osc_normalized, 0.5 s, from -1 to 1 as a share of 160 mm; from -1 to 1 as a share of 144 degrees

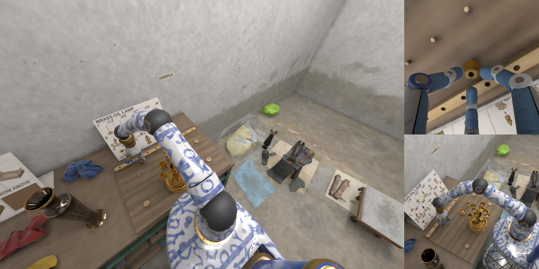R 613 140 69, -1 0 -100, 92 39 -1, 29, tips 0 -23 147, 19 11 147, -20 12 147. Base. Camera 3 104 826, 53 -40 -75, -60 -80 0

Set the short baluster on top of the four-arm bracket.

[-0.002, 0.002, -0.118, 0.000, 0.000, 0.000, 0.58, 0.000, 0.000, 0.000, 0.000, 0.000, 0.000, 0.000, 0.000, 0.000, 0.000, 0.000, 0.000]
